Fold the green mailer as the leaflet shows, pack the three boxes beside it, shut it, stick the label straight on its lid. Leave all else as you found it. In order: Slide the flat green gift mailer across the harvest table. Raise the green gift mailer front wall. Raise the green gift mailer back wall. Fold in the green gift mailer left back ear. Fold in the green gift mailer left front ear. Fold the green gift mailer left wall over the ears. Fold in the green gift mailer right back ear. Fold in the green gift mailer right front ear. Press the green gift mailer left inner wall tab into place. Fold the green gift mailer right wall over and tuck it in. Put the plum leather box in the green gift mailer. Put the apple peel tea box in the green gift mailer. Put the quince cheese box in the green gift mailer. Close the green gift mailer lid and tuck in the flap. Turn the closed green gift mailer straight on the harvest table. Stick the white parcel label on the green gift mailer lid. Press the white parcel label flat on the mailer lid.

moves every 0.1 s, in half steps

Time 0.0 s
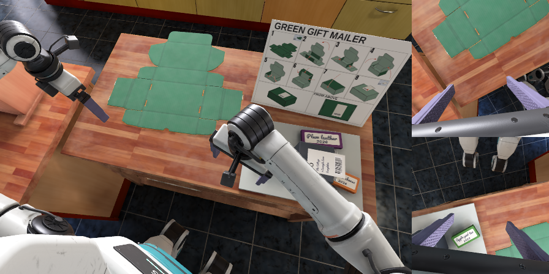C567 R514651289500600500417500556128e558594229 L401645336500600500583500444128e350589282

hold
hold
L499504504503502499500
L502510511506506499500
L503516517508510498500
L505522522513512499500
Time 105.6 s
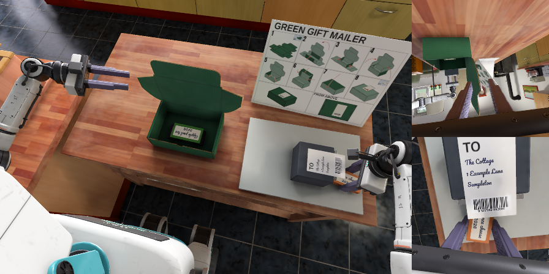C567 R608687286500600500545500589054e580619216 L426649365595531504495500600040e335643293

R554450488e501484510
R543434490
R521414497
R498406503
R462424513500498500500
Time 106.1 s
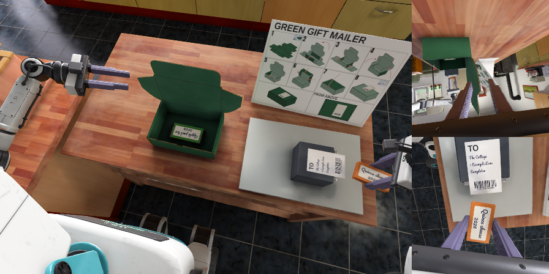C567 R613667285500600500545500589054e580614219 L426649365595531504495500600040e335642293

R429454525500494500500
R410478531498494499500
R400494535500494500500
R397502535499492502500
R399502534499492502500e496494521
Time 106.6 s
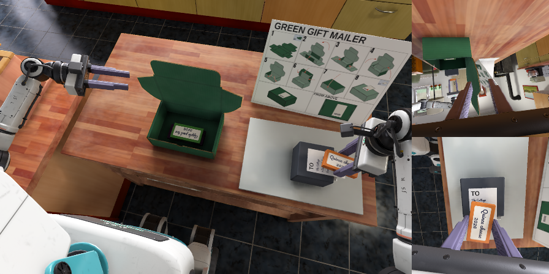C567 R588663294501600500539500592054e580614221 L426649365595531504495500600040e335642293

R399502534499492502500e495490526
R397498535502492501500
R397500535501492503500
R400502535501492503500
R400502535499492502500
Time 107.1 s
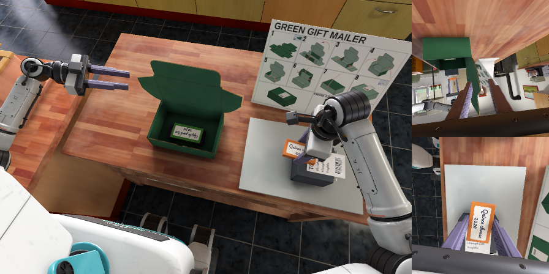C567 R560663304500600500532500595054e578612232 L426649365595531504495500600040e335643293

R399500534500494500500
R397500535502494501500
R400500535502492501500e472488563
R399500534
R399500534499496502500
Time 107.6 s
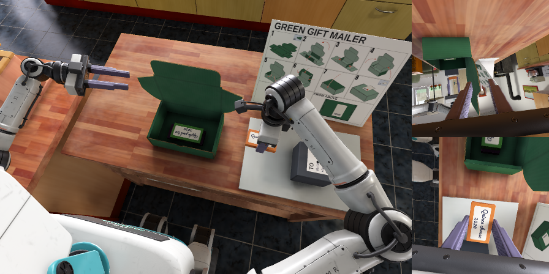C567 R532663314501600500527500596054e571610249 L426649365595531504495500600040e335643293

R398502531499496502500
R399502529502496501500
R399502529
R399502529
R397502528e436490561
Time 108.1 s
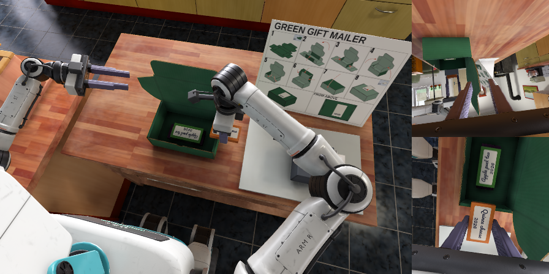C567 R504664322500600500525500597054e557609267 L426649365595531504495500600040e335643293

R397502528e431488557
R397502528
R397504528
R401516526
R411526522
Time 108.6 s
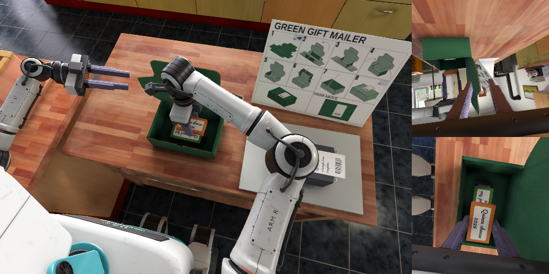C567 R476667330500600500525500597054e536607282 L426649365595531504495500600040e335643293

R445518514
R482506505
hold
hold
R500498500
hold
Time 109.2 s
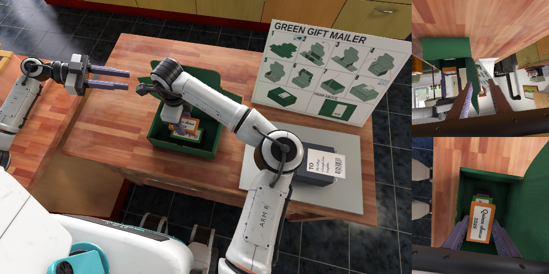C567 R472669331500600500525500597054e531608285 L426649365595531504495500600040e335643293

R500510500
R500530500
R500546500
R500550500
R500546500
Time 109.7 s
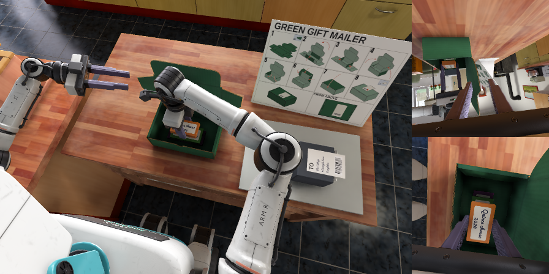C567 R472677331500600500525500597054e531613285 L426649365595531504495500600040e335643293

R500538500
R498526499
R500514500
R500504500500498500514
hold
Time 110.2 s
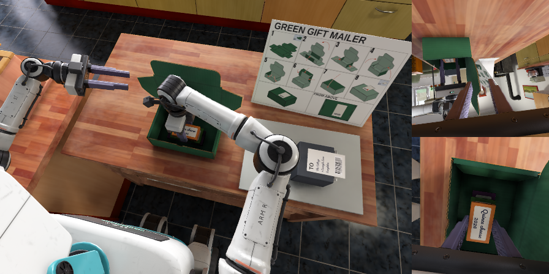C567 R472684331500600500524500597054e531616285 L426649365595531504495500600040e335643293

hold
hold
hold
hold
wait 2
R503456499501502503500 L535500497500510500500
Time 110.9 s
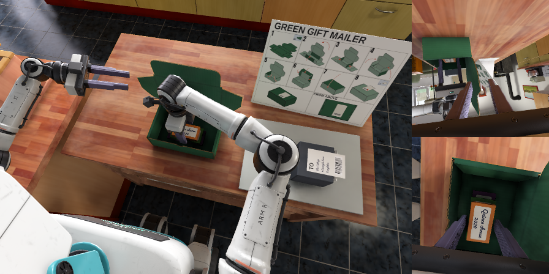C567 R472683331500600500524500597068e531616285 L427649365595531504496500600040e335643293

R509414497503502507497 L574500494497520501496
R524412492507502519500 L585498487497520501500
R540432486508504527500 L578500484500518500493
R549446484510506533500 L574500482502518501500
R550458485510506535500 L574500482500518500500
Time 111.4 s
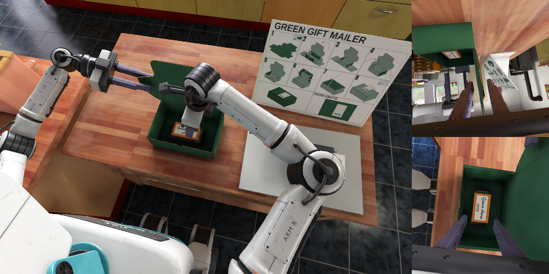C567 R481662328478597509528497596065e548611276 L449649360594531485516501599033e350644304

R557468487510504535500 L575500485500516500497
R562474486511504534497 L569500483500516500500
R565480485511506534500 L543498490
R565482488511506534500
R565482488511504534500 L499500502500500500500
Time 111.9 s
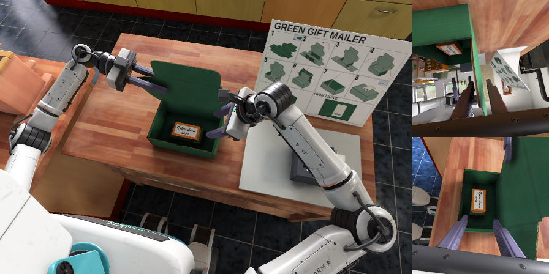C567 R498656324449583522534496594062e570620251 L460648358592531477524501597030e362643309

R565482488511504534497 L497500501500500500470
R567484489511504534500
R566484491511504534500
R562484498511506534500
R558486510511506534497
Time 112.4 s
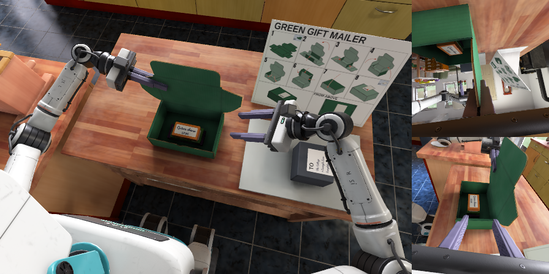C567 R516651322427560533539497592056e578625229 L460648358592531476525501597002e362643309

R553488528511506534500e502512482
R547490545511506534500e496518509
R542492564512506532500e490526534
R539494579510508528500
R531498590506510516500
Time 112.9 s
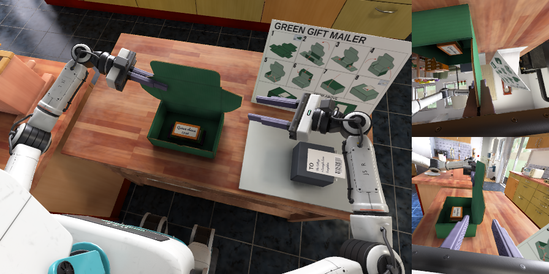C567 R529649338416532543545500589056e576631233 L460648358592531476524501597002e362643309

R520498597503512507500
R493498598
R468500589501506498500
R451502549
R446500505
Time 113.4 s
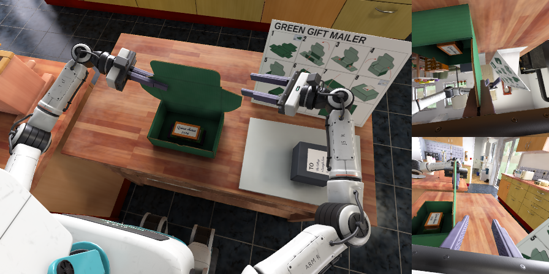C567 R523649358417531547550500587056e568633252 L460648358592531476524501597002e362643309

R456500473
R467500456500498500500
R467500449500490500500
R457500450500480500500
R444500461499472502500
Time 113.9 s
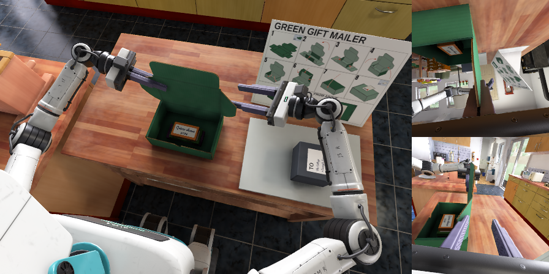C567 R513649346414531540542500591056e572635244 L460648357592531475527501596002e362643310

R434500476499466502500
R433500496500472500500e469496558
R435500512500480500494
R445500514500490500500
R460500514
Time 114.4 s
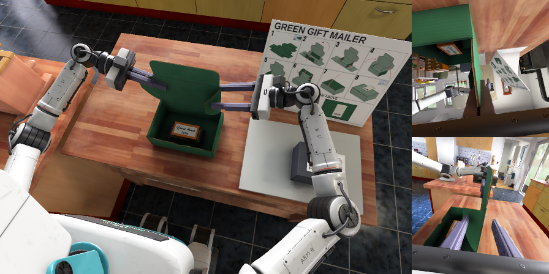C567 R497649347408531523524500597056e564635256 L460648358592531477524501597002e362643309

R480500508
R493500503500500500500
hold
R499500502500500500460 L504500498500500500528
R499500502500500500460
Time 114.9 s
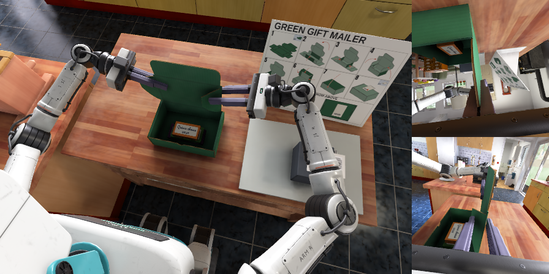C567 R496649348408531523524500597018e564635258 L460648358592531477524501597002e362643309

R502500501500502500471
hold
R500500500500500500500
hold
hold
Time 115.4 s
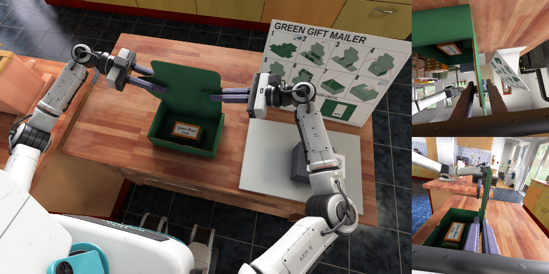C567 R496649348408531523524500597006e564635258 L460648358592531477524501597030e362643309

hold
L457500510500500500510
L415500520500500500520
L395500524501500498500
L401500523501500498505
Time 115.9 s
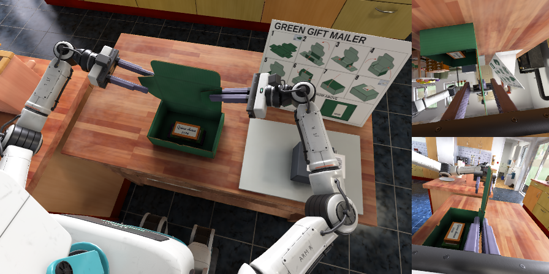C567 R496649348408531523524500597006e563635258 L443648362592530477524500597055e356642308

L412500524502492501500
L427500526502482501500
L456500541500472500500
L490500558500468500500
L526500570500474500500
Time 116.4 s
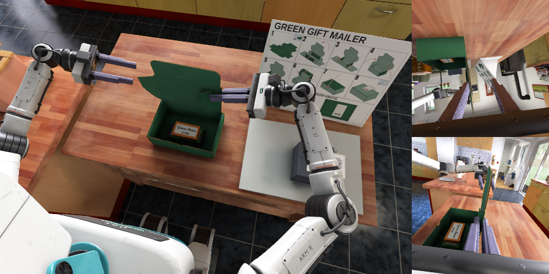C567 R496649348408531523524500597006e563635258 L431648374595531498503500600055e347641304

L551500568500482500500
L556500528500490500500
L545502482
L524502456
L509500446500502500500
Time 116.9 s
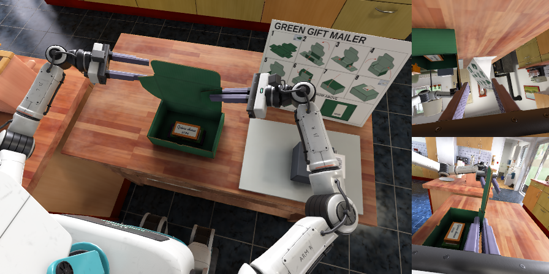C567 R496649348408531523524500597006e564635258 L442649374595531503497500600055e350643304

L508500441500510500500e470506480
L516500436500520500500e488500492
L530500441500528500500
L546500449498532499500
L556500463498528499500
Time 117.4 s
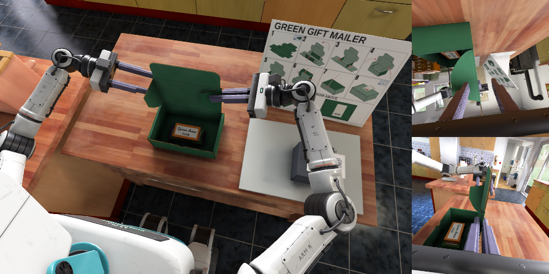C567 R496649347407531520521500598006e563635258 L448649360594531484517500599055e350643304

R499500504503506499500 L558500474502522501500
R498502492515506496500 L537502474511512498500
R492502476529502493500 L510506471521504494500
R490504467534500492500 L494510470525500495500
R490508467536498493500 L493510471525500495500
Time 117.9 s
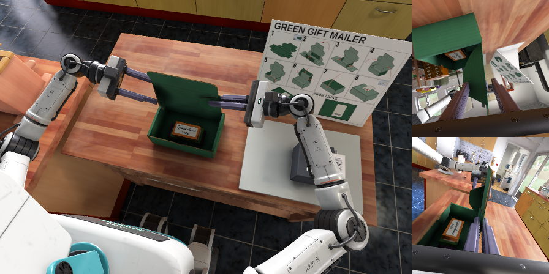C567 R495649342410531531525478594006e568637250 L453650352593531481524484596055e352646304

R491510470536498493500 L494512472524500492500
R491512470536498493500 L494516472524500492500
R491514470534498492500 L494518472525500495500
R493518471534498492500 L495518475525500495500
R493520474536496493500 L497520476523500494500
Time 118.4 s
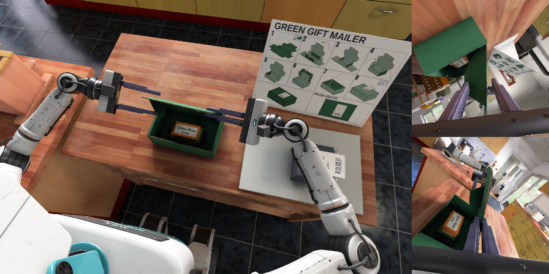C567 R493653335412526540521446581006e573641237 L452655344595529489522461589055e343651295

R493522474536496493500 L495522478523500494500
R494524477533498493500 L496524481523500494500
R494526477533498493500 L496526481523500494500
R494528479534498492500e502516468 L497528483525500495500
R495528482532498492500 L497526486523502494500
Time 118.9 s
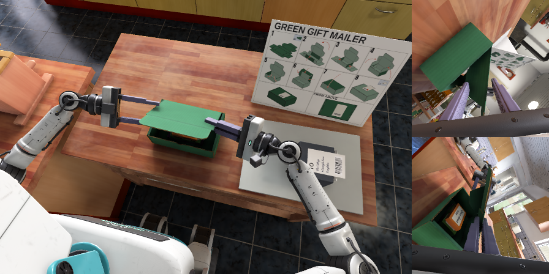C567 R491659329414519548515420558006e574646226 L450662339597525495519440577055e337657287

R498518489518498495500 L500516493514502497500
L501504498504500498500
hold
hold
L457488503
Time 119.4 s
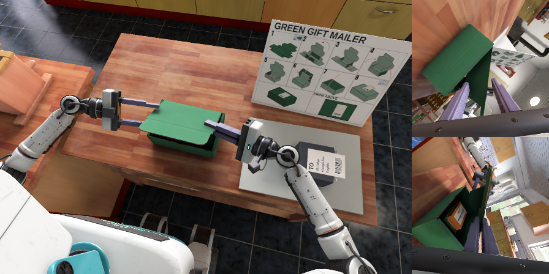C567 R491660328414517548513417554006e573647224 L449663338597524496519437575055e337659284

L417474502501500503493
L423456497508502513500
L455438492517502525486
L487428487520502532500
L509428479520502532482
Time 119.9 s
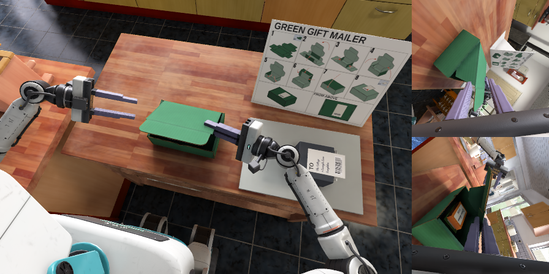C567 R491660328414518548513417554006e573647224 L436648337591542499532433567036e327645283

L530442469520502532500
L546456459520502532493
L558466452521504530500
L563474453521504530493
L570486463521502530500
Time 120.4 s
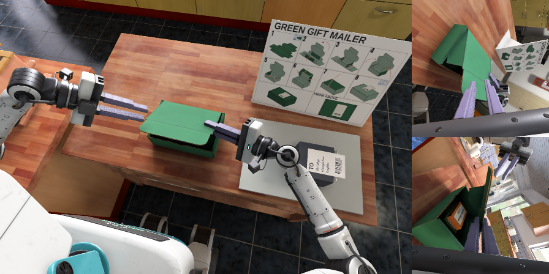C567 R491660328414518548512417554006e573647224 L450637325574566508554433552022e337634299

L577496474520502532494
L581504482520502532500
L584508486521502530494
L585510487521502530500
L584512489521502530491
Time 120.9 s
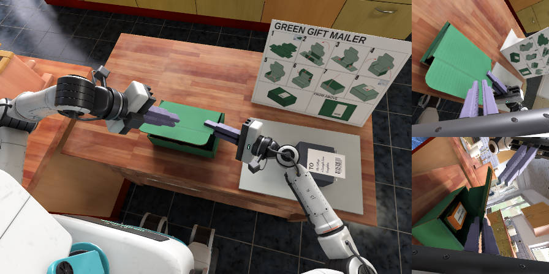C567 R490660328414518548512417554006e573647224 L473639320552583522574444538000e369620316

L584512486521502530500
L579512483520502528500
L555518472516502520500
L526526460508502513500
L505536460
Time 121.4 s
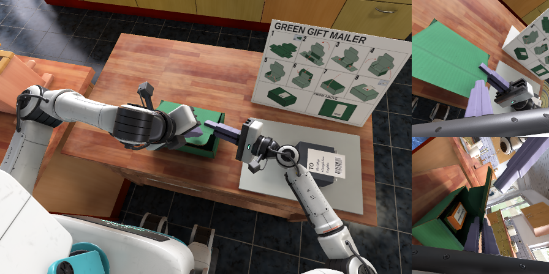C567 R491660328414518548512417554006e573647224 L487644312535588533584456530000e396608316

L495544468
L494554479
L496560488
R502498504 L501562503
L504562515
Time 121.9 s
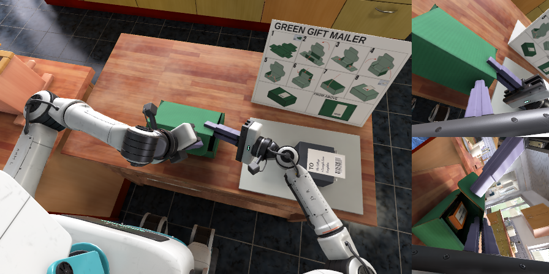C567 R490661327414518548511415552006e573647224 L486657310536587534584454530000e396615317

L506558530
R501494503496502507500 L509554537
R496498495500500507500 L503548524
R493506488509498501500 L501534510
R493514486516498498500 L497524498
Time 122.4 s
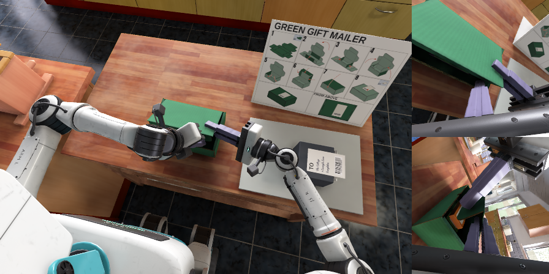C567 R491662327415516551511412547006e573648223 L488667314535588533584455530000e394620317

R493516486516496498500 L497524498
R494518487516496498500 L498524499
R496518488516498498500 L497522501
R497512491509498501500 L499514502
hold
